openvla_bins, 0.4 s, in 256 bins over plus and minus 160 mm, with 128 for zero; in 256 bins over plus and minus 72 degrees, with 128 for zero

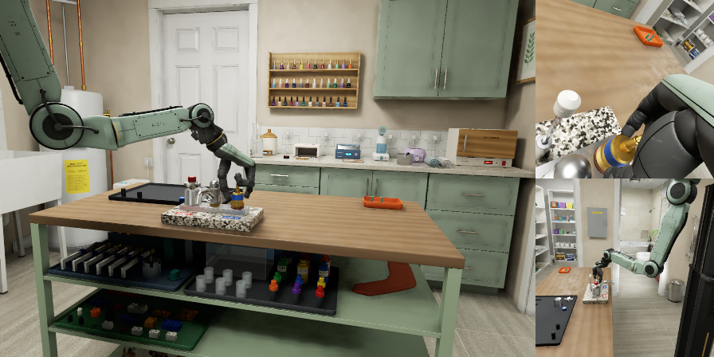R -94 47 1067, -2 98 17, 91 -5 40, 26, tips 19 25 148, 20 87 150, 8 53 89, -13 48 79. Base. Camera 1143, 2 -99 -17

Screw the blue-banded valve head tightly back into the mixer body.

128 128 128 129 85 120 57 128 128 128 128 128 128 128 128 129 128 128 128 128 128 128
